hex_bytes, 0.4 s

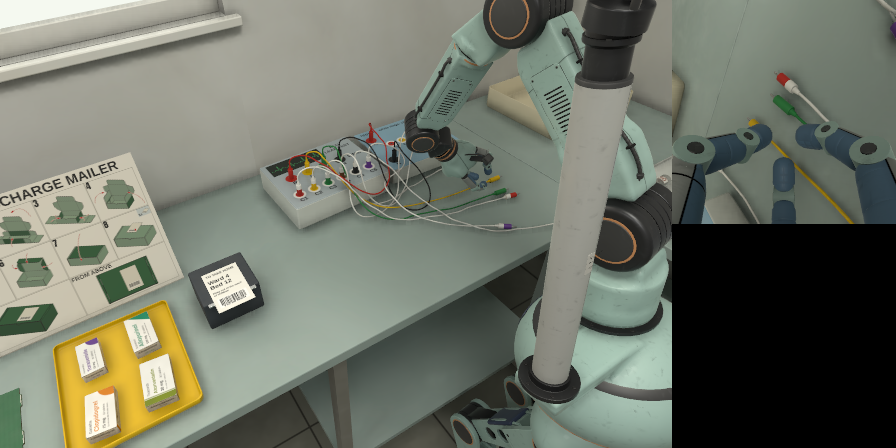R 325 708 976, 67 70 24, -66 71 -24, 22, tips 0 -19 147, 16 9 146, -17 10 146. Base. Camera 785, -4 65 76, 100 6 0

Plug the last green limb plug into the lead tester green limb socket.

7F97B9AD98038E98DEE808007E480181A80C80A7EF807809800800800
